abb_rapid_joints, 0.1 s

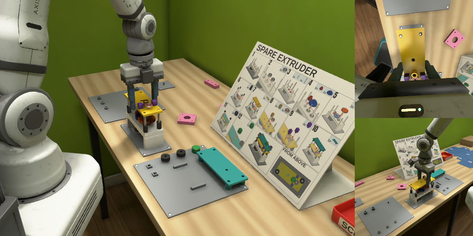R joints 25 16 131 0 33 -61, 405 -163 117, 0 0 -100, 59 -81 0, 57. Torso joints 489. Base. Camera -485 -404 568, 87 14 -48, 16 -99 0
MoveAbsJ [25.1,15.8,130.8,-0.3,33.2,-60.9], vmax, fine, tool0;
g_MoveTo 56.8;
Set_torso [488.7];
Set_base [0.0,0.0,0.0];

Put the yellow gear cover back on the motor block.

MoveAbsJ [25.1,16.4,131.0,-0.3,32.3,-60.8], vmax, fine, tool0;
g_MoveTo 46.8;
